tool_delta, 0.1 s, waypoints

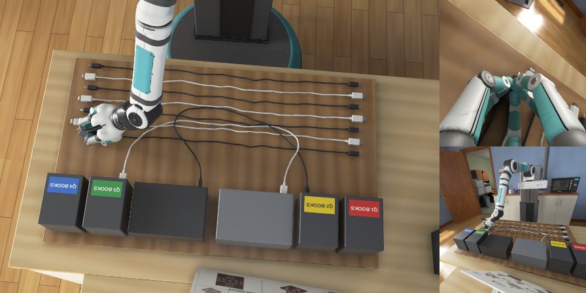R -360 1379 505, -71 70 6, 30 23 93, 6, tips 0 -11 144, 8 -3 143, 6 8 143, -4 13 145, -11 -8 145. Base. Camera 1412, 0 95 31, 100 0 0

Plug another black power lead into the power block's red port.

R501500499500500500494t500498499i500500498m500499498r500495496l503505496 B500500500
